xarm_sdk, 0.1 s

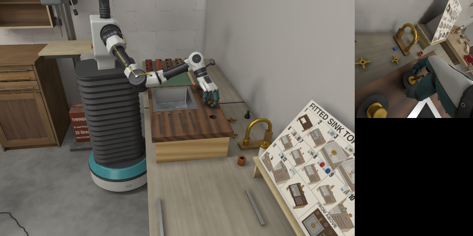R 443 -653 170, -1 -1 -100, 35 -94 1, 45, tips 15 14 124, 24 74 125, 6 74 125, -10 43 56, -22 41 51. Base. Camera -59 -1676 786, 26 80 -54, 95 -30 1
arm.set_servo_cartesian([443.5, -653.2, 169.9, 179.4, 0.6, 20.3])
arm.set_gripper_position(401)
arm.move_thumb(15.2, 13.9, 124.3)
arm.move_index(23.6, 74.4, 125.5)
arm.move_middle(6.4, 74.0, 125.0)
arm.move_ring(-10.0, 43.1, 56.2)
arm.move_little(-21.8, 41.5, 51.2)
base.move(0.0, 0.0, 0.0)

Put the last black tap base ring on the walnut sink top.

arm.set_servo_cartesian([443.5, -652.8, 165.0, 179.4, 0.6, 20.3])
arm.set_gripper_position(271)
arm.move_thumb(15.8, 23.6, 123.5)
arm.move_index(22.8, 70.0, 124.3)
arm.move_middle(6.3, 69.6, 124.0)
arm.move_ring(-10.1, 43.3, 56.1)
arm.move_little(-21.2, 40.6, 51.9)
